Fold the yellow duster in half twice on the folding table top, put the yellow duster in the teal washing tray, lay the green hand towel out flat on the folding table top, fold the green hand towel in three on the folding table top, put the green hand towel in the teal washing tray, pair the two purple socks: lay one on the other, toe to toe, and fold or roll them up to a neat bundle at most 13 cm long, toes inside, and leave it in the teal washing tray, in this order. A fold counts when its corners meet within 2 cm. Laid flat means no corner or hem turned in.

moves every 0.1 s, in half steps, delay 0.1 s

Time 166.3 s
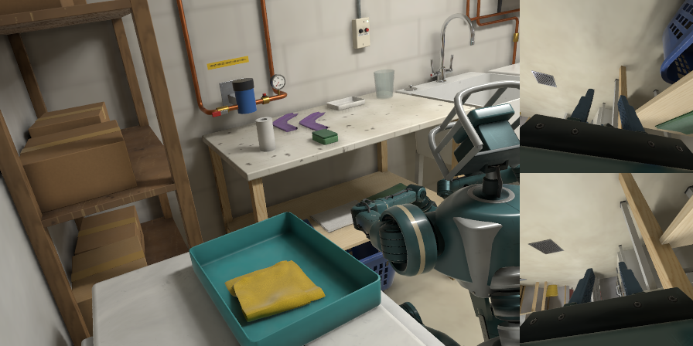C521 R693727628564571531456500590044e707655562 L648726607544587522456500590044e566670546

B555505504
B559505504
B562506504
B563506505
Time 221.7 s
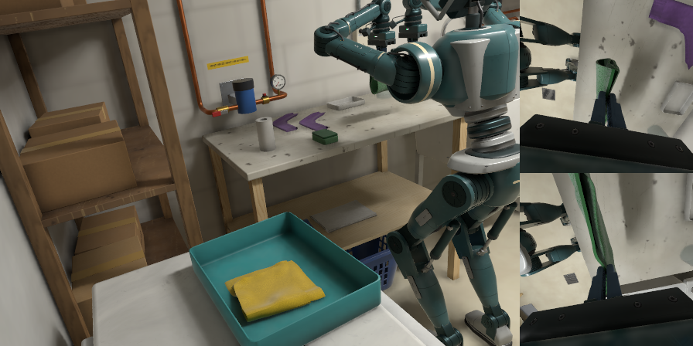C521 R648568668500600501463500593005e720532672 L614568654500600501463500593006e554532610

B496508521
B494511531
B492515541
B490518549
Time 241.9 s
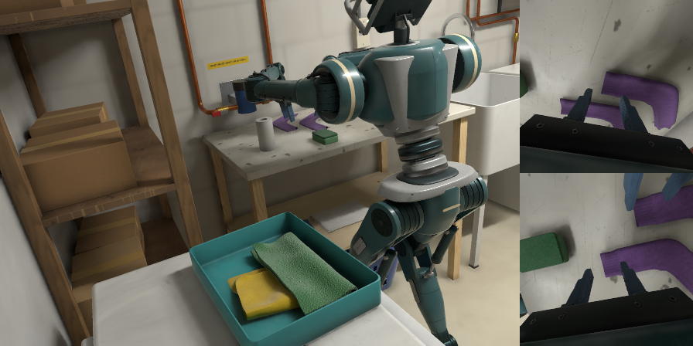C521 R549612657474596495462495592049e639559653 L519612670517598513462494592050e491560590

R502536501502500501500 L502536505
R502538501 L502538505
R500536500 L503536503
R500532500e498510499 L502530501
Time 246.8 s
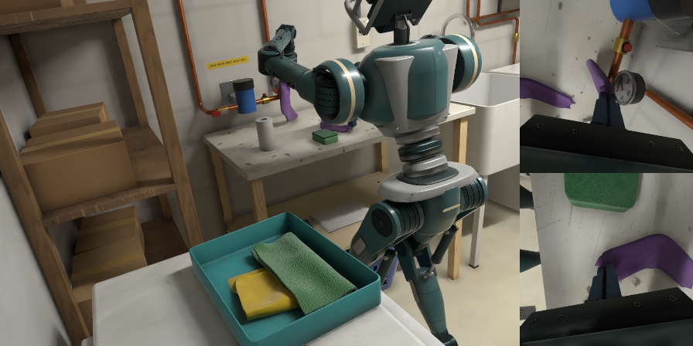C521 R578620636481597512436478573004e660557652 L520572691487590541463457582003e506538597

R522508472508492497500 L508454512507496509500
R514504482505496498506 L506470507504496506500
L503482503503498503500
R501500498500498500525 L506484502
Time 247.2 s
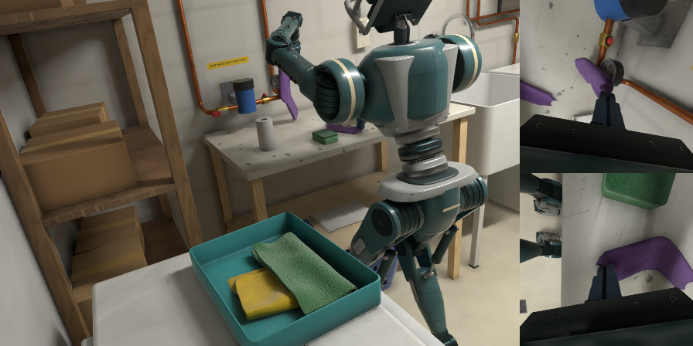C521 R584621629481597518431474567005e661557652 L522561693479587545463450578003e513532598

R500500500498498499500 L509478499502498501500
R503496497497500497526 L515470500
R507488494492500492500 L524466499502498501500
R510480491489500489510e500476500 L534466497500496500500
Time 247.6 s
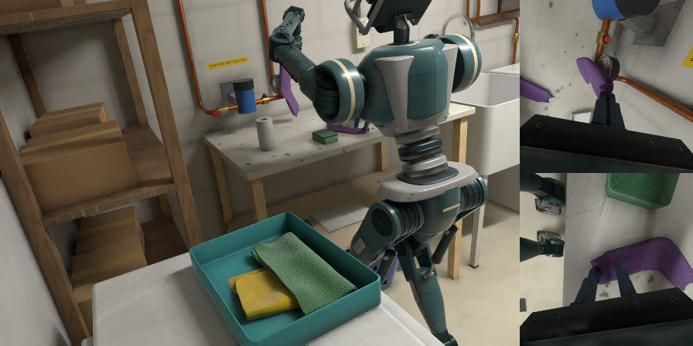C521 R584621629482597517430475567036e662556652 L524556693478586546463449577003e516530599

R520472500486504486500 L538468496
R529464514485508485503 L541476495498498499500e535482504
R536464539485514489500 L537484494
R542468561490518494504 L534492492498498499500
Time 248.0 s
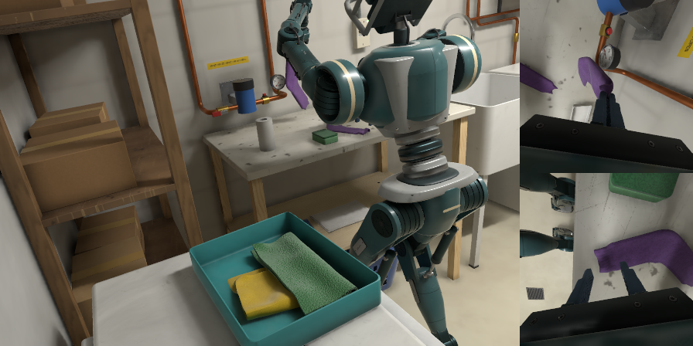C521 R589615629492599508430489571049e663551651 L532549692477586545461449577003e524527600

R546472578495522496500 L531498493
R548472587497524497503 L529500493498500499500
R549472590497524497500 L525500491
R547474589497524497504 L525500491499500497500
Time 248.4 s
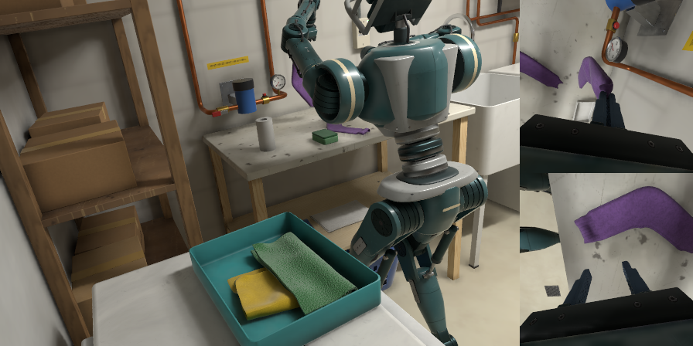C521 R600607648497600503444496583056e678550647 L540548690477587544460451577003e527525600

R547474589496526498500 L527500492
R548474587498526499500 L527500492498500499500
R545476579499522497500e515488491 L525500493
R539478568499518497503 L520500493
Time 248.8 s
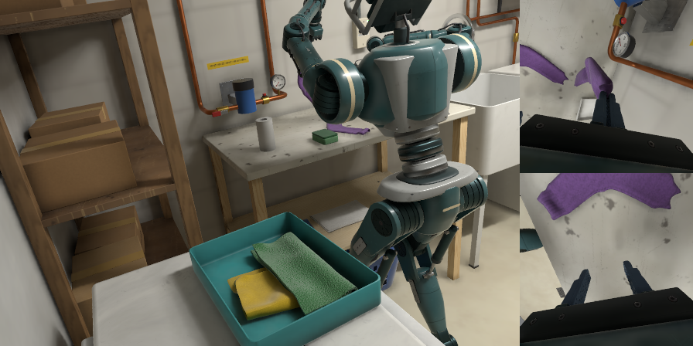C521 R610601668498600500461499592060e683549644 L545548688478588543460452578003e529525600

R527484550499514497500 L513500495498500499500
R515490532501510498500 L508500497
R507496514 L504502500
hold
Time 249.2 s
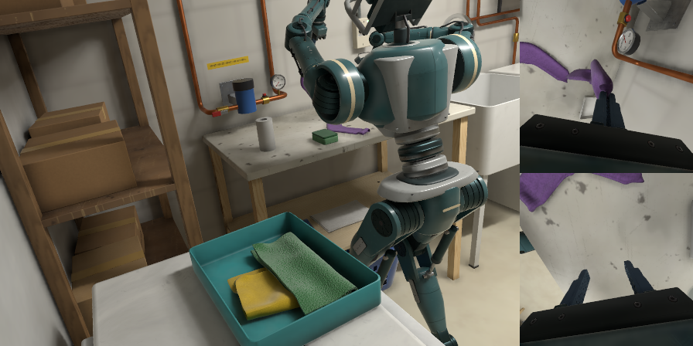C521 R615598677500600499470501595063e683548644 L548548687478588542459453578003e530525600

R500500500 L500500500
hold
hold
hold
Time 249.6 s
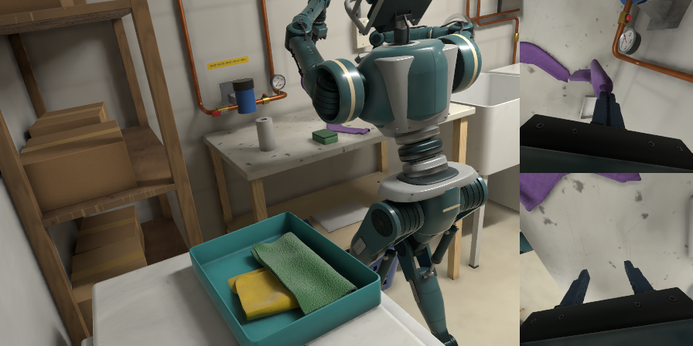C521 R616598678500600500470500596063e683548644 L548548687478588542459453578003e530525600

hold
L497500501
hold
hold
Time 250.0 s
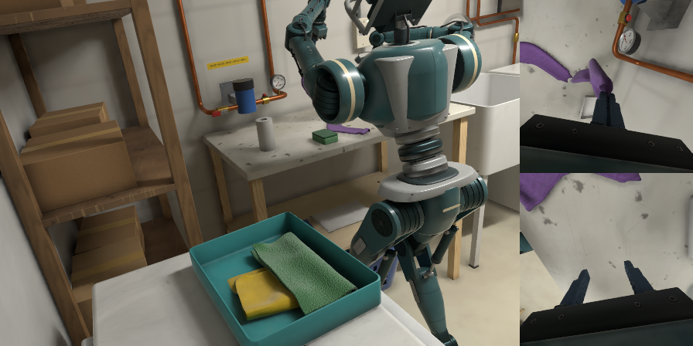C521 R616598678500600500470500596063e683548644 L548548687478588542459453578003e530525600

hold
hold
hold
hold
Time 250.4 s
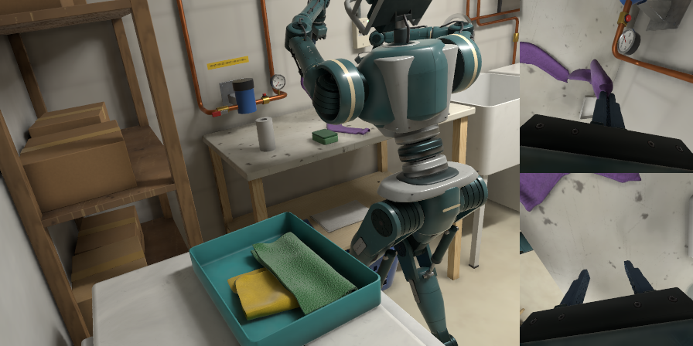C521 R616598678500600500470500596063e683548644 L548548688478588542459453578003e530525600

hold
hold
hold
hold
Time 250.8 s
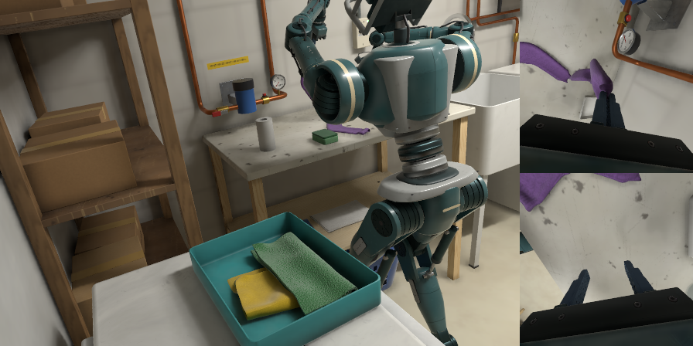C521 R616598678500600500470500596063e683548644 L548548688478588542459453578003e530525600

hold
hold
hold
hold
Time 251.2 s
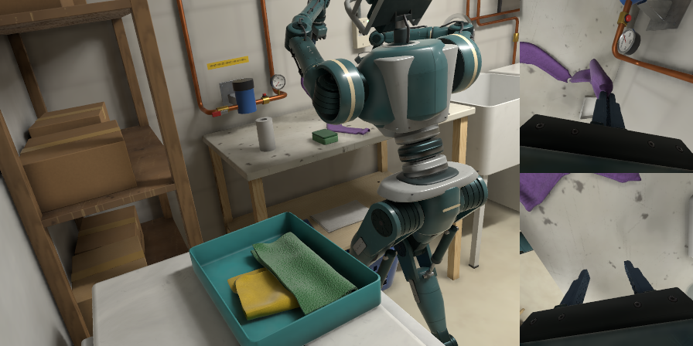C521 R616598678500600500470500596063e683548644 L548548688478588542459453578003e530525600

hold
hold
hold
hold
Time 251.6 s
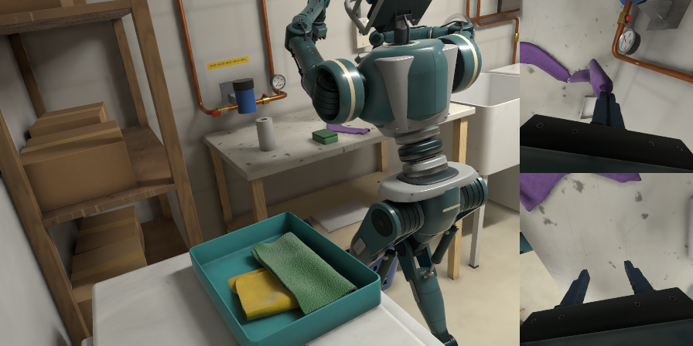C521 R616598678500600500470500596063e683548644 L548548688478588542459453578003e530525600

hold
hold
hold
hold
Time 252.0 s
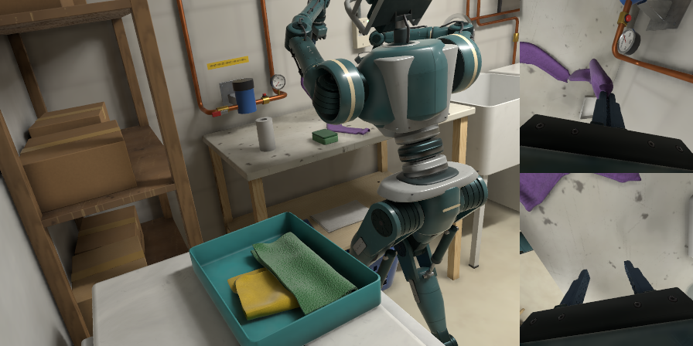C521 R616598678500600500470500596063e683548644 L548548688478588542459453578003e530525600

hold
hold
hold
hold
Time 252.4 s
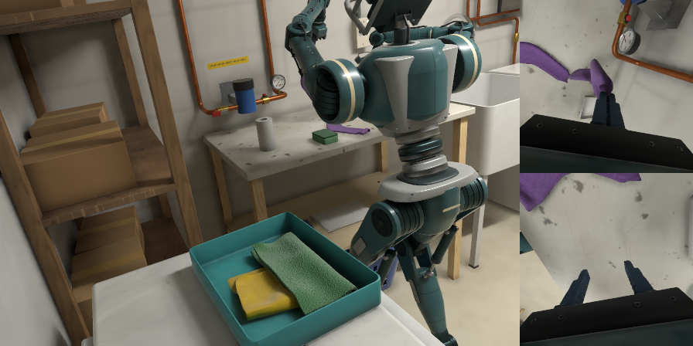C521 R616598678500600500470500596063e683548644 L548548688478588542459453578003e530525600

hold
hold
hold
L501502498500496500500
L502506496500492500500
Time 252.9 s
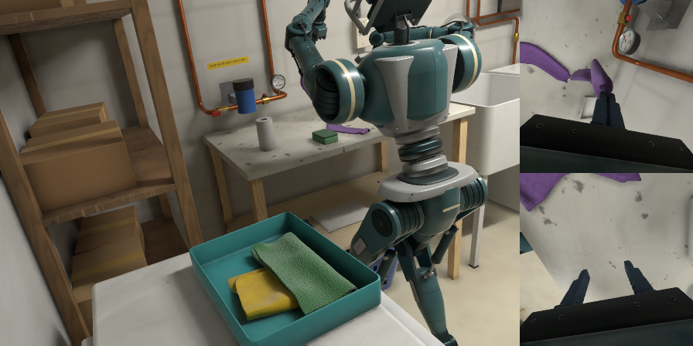C521 R616598678500600500470500596063e683548644 L548548688478588542459453578003e530525600

L502512494500488500500
L500518494499480497500
L501522492497474497500
L502526490497470497500
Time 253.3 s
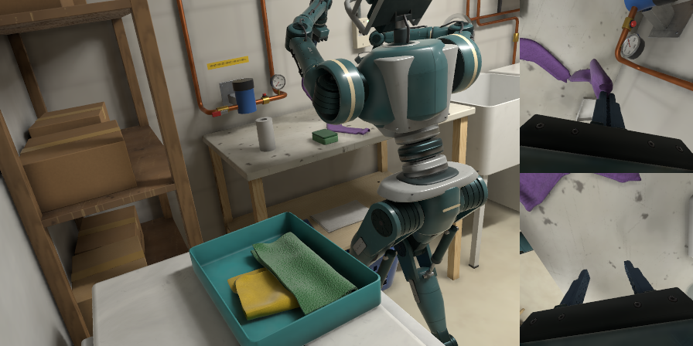C521 R616598678500600500470500596063e683548644 L548551686474589538449454573003e532526601

L502526490499468497500
L502526490496470498500
L502524490496472498500
L501520492499476497500
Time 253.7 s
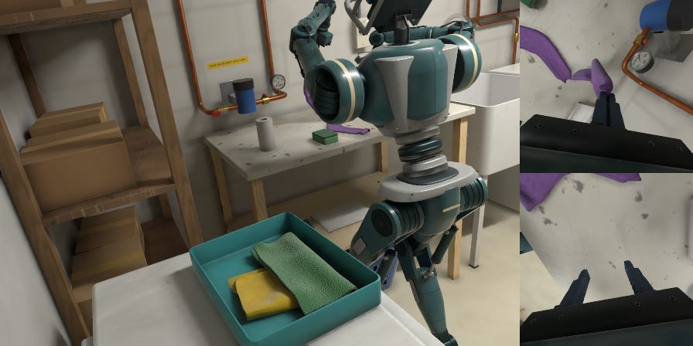C521 R616598678500600500470500596063e683548644 L549557684468590529433456560003e536529603

L500514494499484497500
L500508496498490499500
L501504498
hold
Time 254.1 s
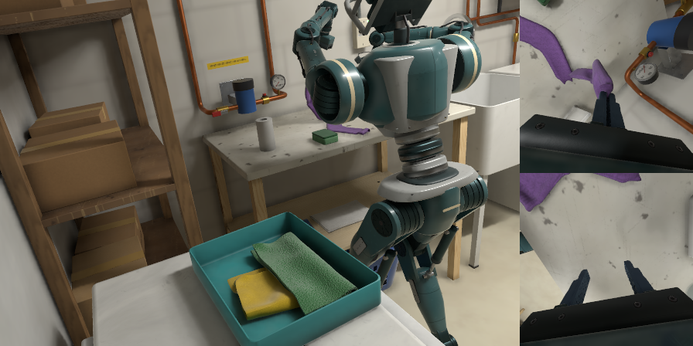C521 R616598678500600500470500596063e683548644 L549560683466591525426458553003e537530603

hold
hold
hold
hold
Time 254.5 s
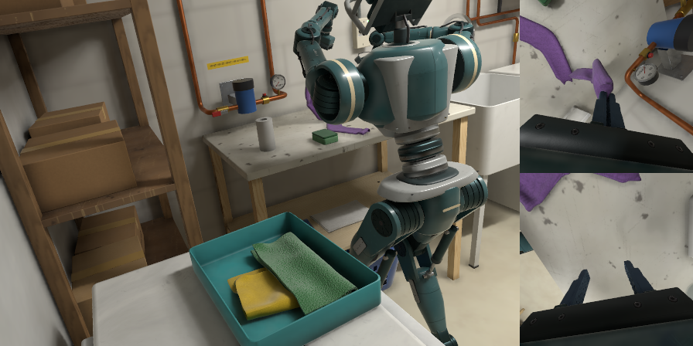C521 R616598678500600500470500596063e683548644 L549560683465591525426458553003e537530603

hold
hold
hold
hold
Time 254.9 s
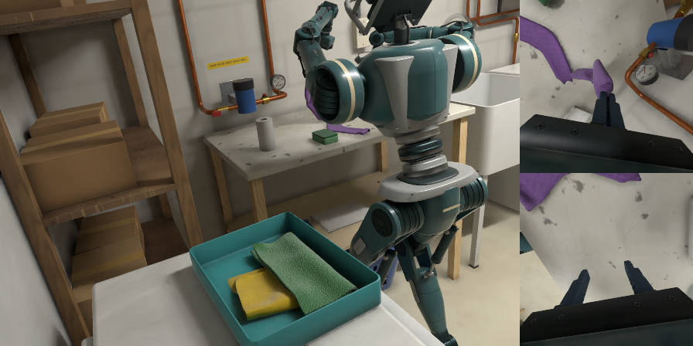C521 R616598678500600500470500596063e683548644 L549560683465591525426458553003e537530603

L504498506503502499500
L507496514505504498500
L512496522509508495500
L516500528511510494500e504498502
L516510524510512496500e493498501
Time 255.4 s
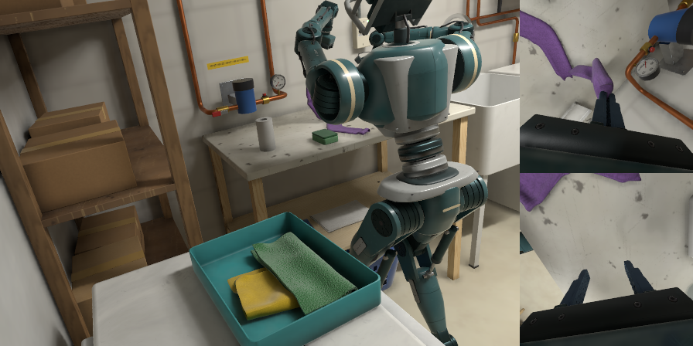C521 R616598678500600500470500596063e683548644 L551559685468590529427457554003e538530604

L512518512508512497500
L510528496503510497500
L510532482498508499500
L514528471496508500500
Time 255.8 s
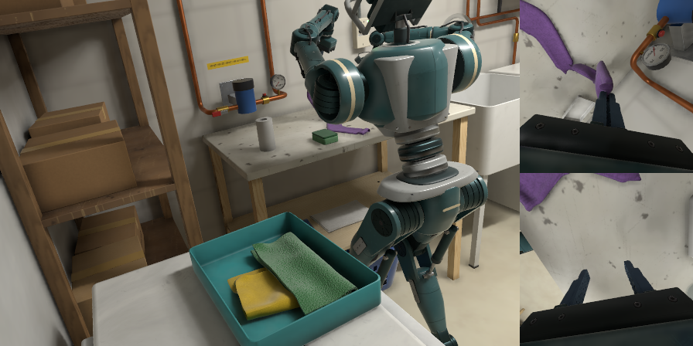C521 R616598678500600500470500596063e683548644 L554564687474589536431456558003e531531603

L516526466496508498500
L515524463496506498500
L515522465494506498500
L511516474
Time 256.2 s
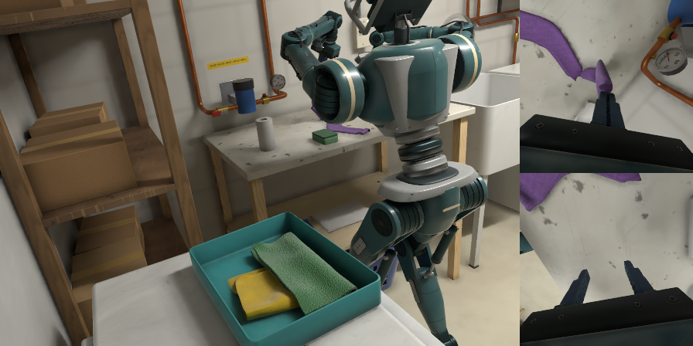C521 R616598678500600500470500596063e683548644 L557569681476590536434457562003e525531602

L507510483497502501500
L503506493
hold
L500500500
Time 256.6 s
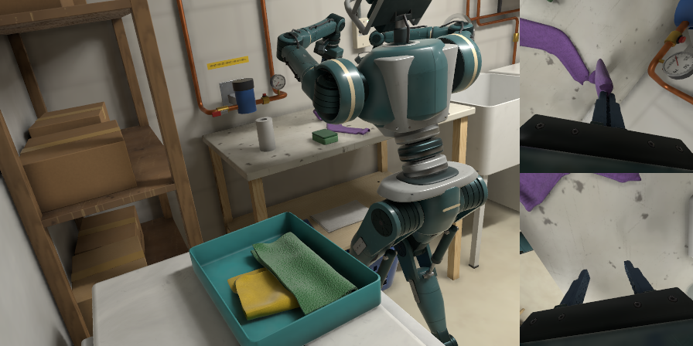C521 R616598678500600500470500596063e683548644 L558572677476591535436459565003e522532602

hold
hold
hold
hold
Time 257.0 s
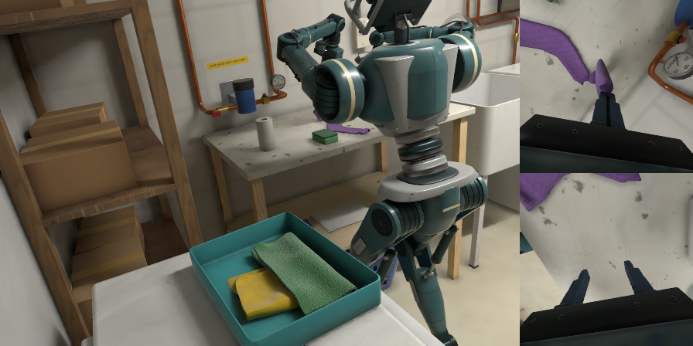C521 R616598678500600500470500596063e683548644 L558572677476591534436459565003e522532602

L500490504501502498500
L498478510504502495500
L495464517509500495500
L494452524511500494500e503480493
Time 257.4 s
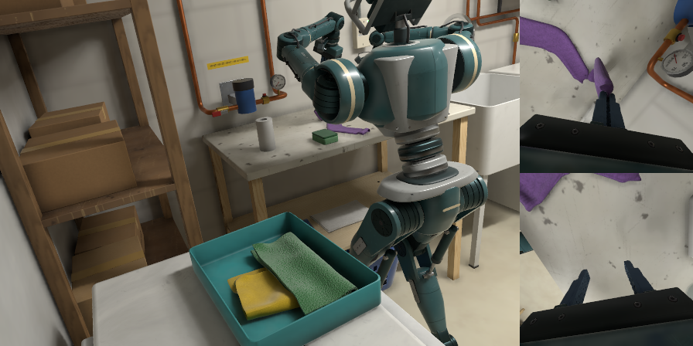C521 R616598678500600500470500596063e683548644 L558568678479591537435459564003e522531601

L495446528514500493500e505480493
L492450534514500493500e510486496
L490464544510500496500
L489480552507500499500
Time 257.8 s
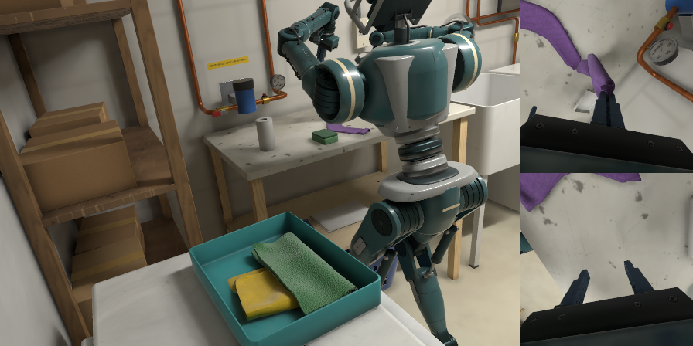C521 R616598677500600500470500596063e683548644 L557557685483588545433457560003e526528601

L490496556506500502500
L490506556
L492514540
L498518521
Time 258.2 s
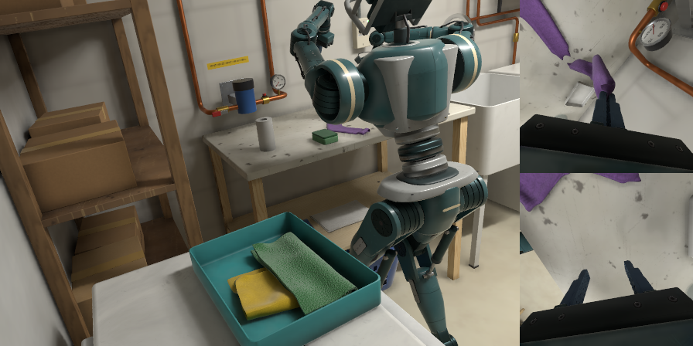C521 R616598678500600500470500596063e683548644 L554557697483587547433455559003e538532604

L503520499500500500500
L507520483496502498500
L510516472493502497500
L513510464491500496500
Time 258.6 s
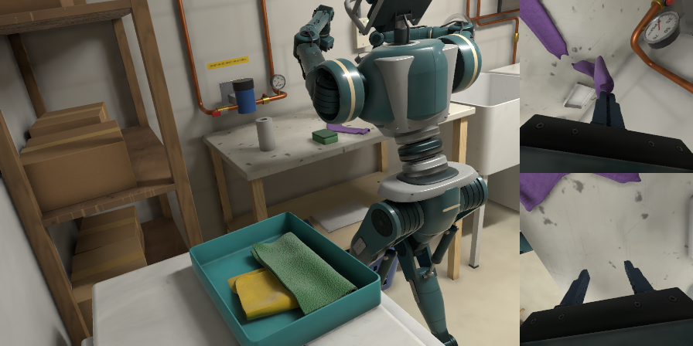C521 R616598678500600500470500596063e683548644 L555561697483587547434455560003e536533604

L514508462491500496500
L514508462489500495500
L514512462489502495500e479492493
L514514462489502495500
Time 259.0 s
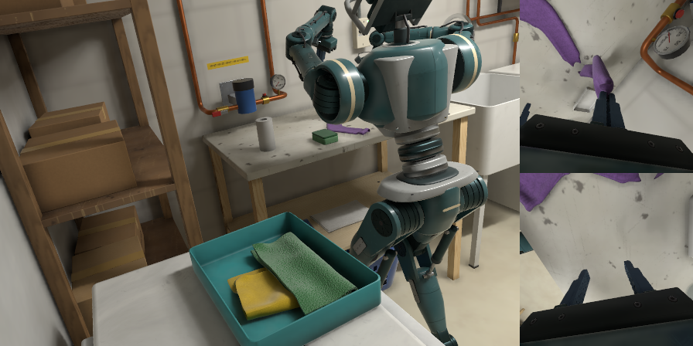C521 R616598678500600500470500596063e683548644 L558563688487591539433463564003e528532603

L513516464489502495500
L514518467489504495500
L513520469489504495500
L510518470491502496500
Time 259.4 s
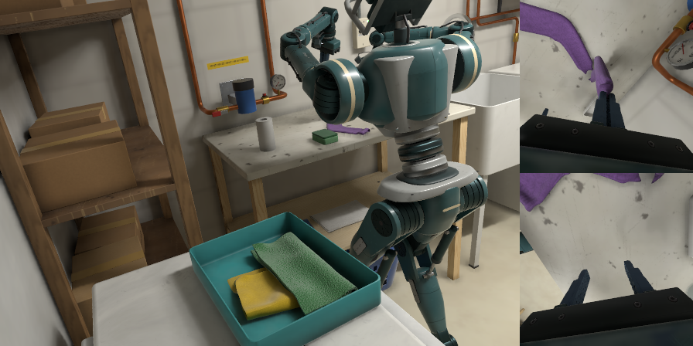C521 R616598678500600500470500596063e683548644 L561567680490594533433470568003e524532602

L507514477493502497500
L506510485494502498500
hold
hold
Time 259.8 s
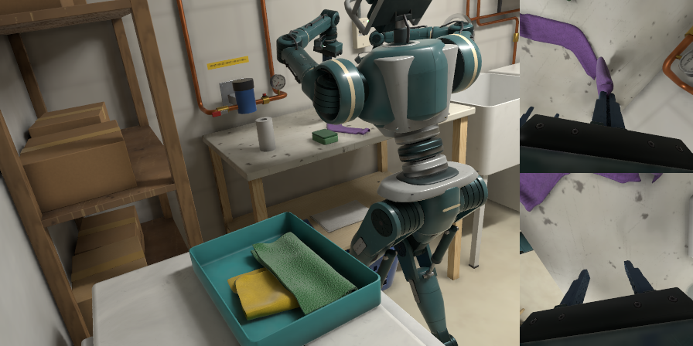C521 R616598678500600500470500596063e683548644 L563570675492596528434474570003e522533602

hold
hold
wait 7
L503506493
L506514485499500502500
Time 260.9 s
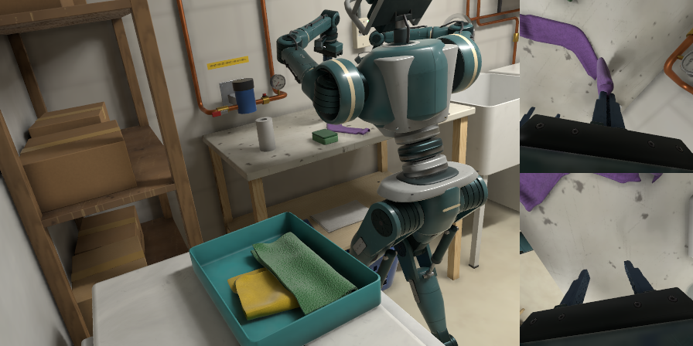C521 R616598678500600500470500596063e683548644 L563569676492596528434474570003e522533602

L510524476498502504500
L514534467498502504500
L518544458498500506500
L520550452497502507500e483506495
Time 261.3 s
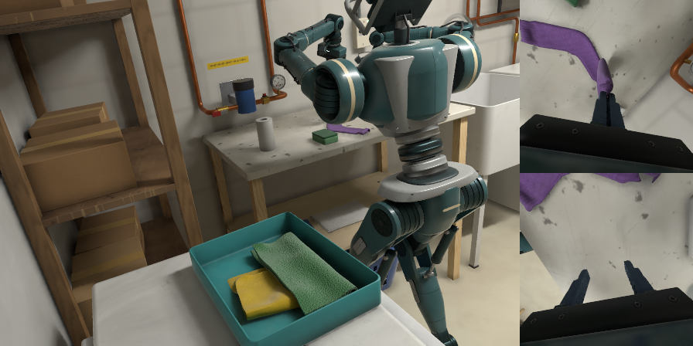C521 R616598678500600500470500596063e683548644 L566576669490595528435472571003e518536602

L522552448497502507500
L522550448498502506500
L521552450498500506500
L521552450
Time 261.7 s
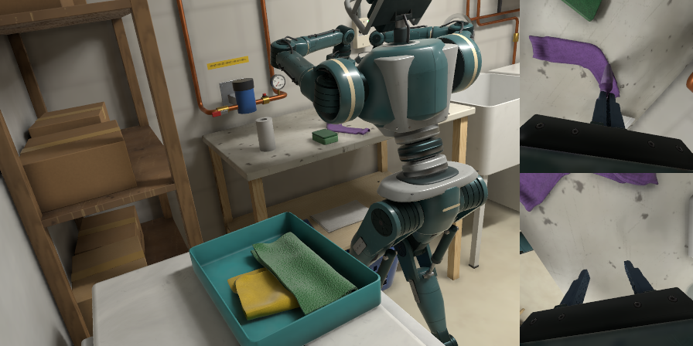C521 R616598678500600500470500596063e683548644 L570586659486595527437470572003e516537601

L523552451497498503500
L522552453497498503500
L522554453497498503500e510510506
L522554453497496503500e512512507
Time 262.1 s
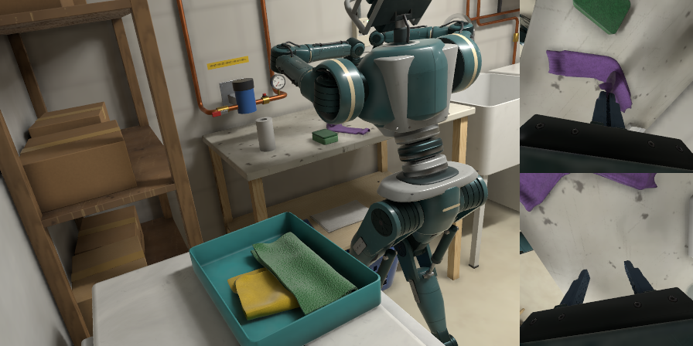C521 R616598678500600500470500596063e683548644 L575599647482595525437469571003e516541603

L522550453497496503500
L521550455496496500500
L521546461
L519542465496496498500
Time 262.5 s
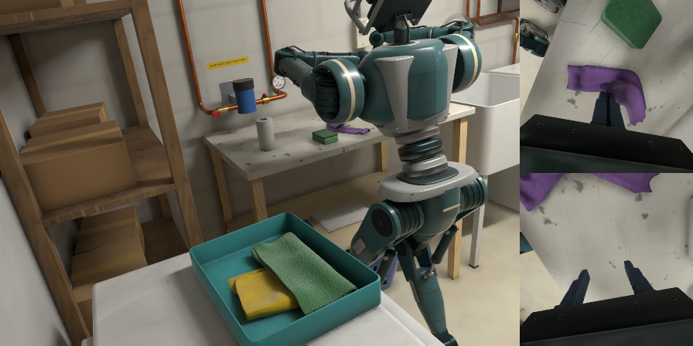C521 R616598678500600500470500596063e683548644 L579609638480595523435470570003e519545604

L516536472496496498500
L516528478496496498500
L512518486
L506512492499498497500
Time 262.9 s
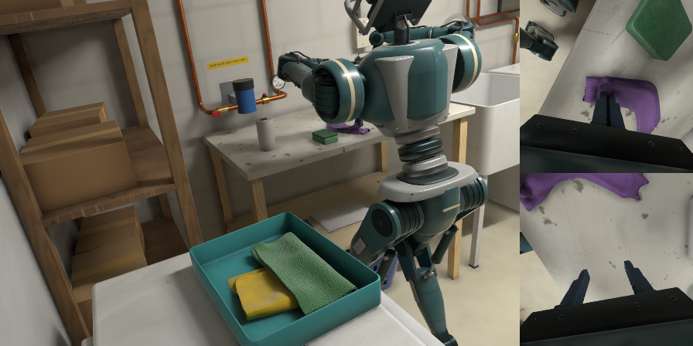C521 R616598678500600500470500596063e683548644 L583618631480596520433472569003e522550606

L502506496
L500502500498500499500
L500500500
hold
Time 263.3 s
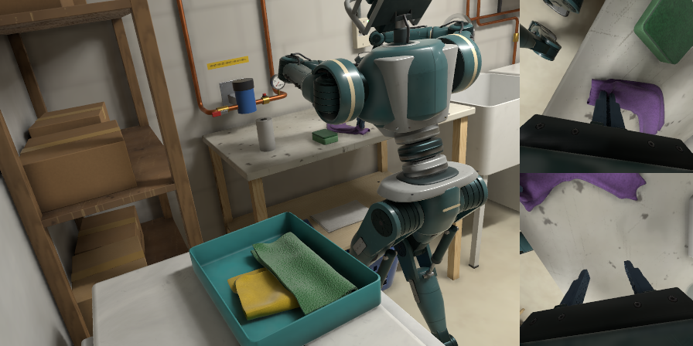C521 R616598678500600500470500596063e683548644 L584619630481596519432473569003e522550606

L500500500500500500510
L500500500502500501509
L500500500502500501528
hold
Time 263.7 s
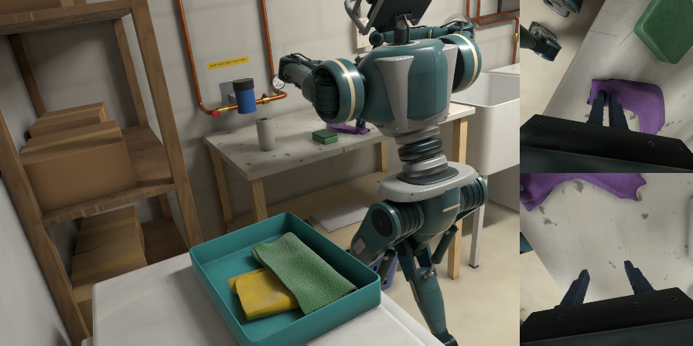C521 R616598678500600500470500596063e683548644 L584619630481596520432472568012e522550606

L499500502500500500529
hold
L502500501
L503496497499500497500
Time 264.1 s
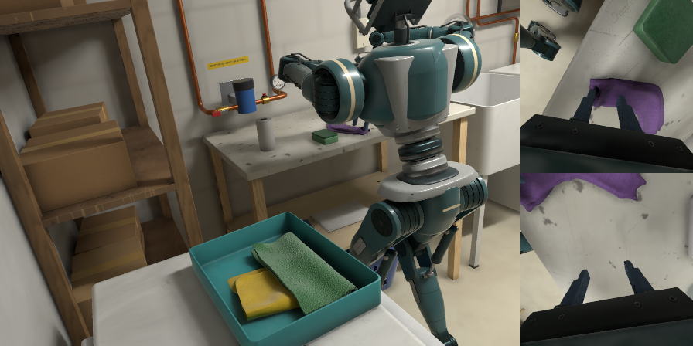C521 R616598678500600500470500596063e683548644 L584619630480596520433472568046e522550606

L508490492496500494500
L508480486489502491500
L505470483486504488500
L492456484483508484500
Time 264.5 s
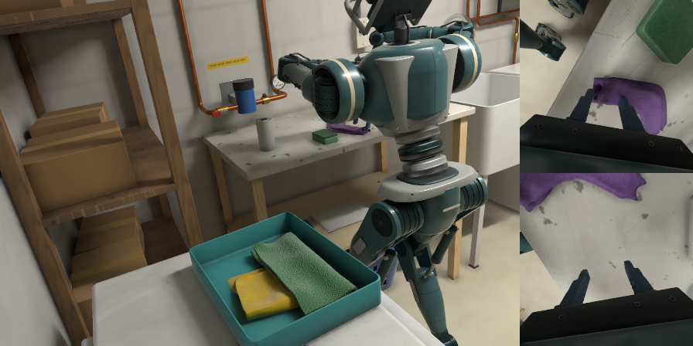C521 R616598678500600500470500596063e683548644 L585616628486598514432480570046e519550605

R497500501 L476444486483512484504e450486479
R486502503500504500500 L456438492486516488500e441478471
R474506506500508500500 L438440498489518491500
R459508511500514500500 L422448500492516494500
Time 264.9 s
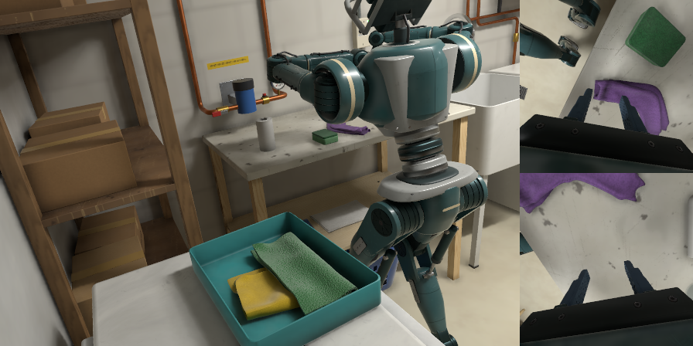C521 R614598678500600500472500596063e680548645 L578603626497600504438496579050e506547599

R444510514500518500497 L413456501494514498500
R433514515500520500500 L408460503498514499500
R427514519499522502500 L407464505500512500500
R424514520499524502500 L405466504499512502500
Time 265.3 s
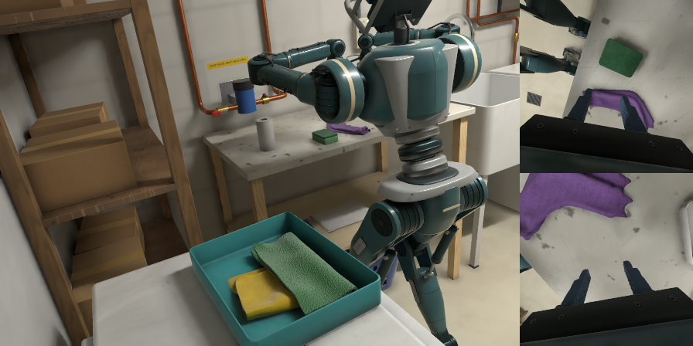C521 R601601681500600500486500599060e667548650 L558593626500600501448500585050e491545588

R425516519500524500497 L405466504499512502500
R425514519500524500500e423500509 L404466506499512502500e455492447
R428514518502522501500e424500505 L407468505499512502500e462492450
R435512516502520501500e430504501 L416470504500510500500e467496454
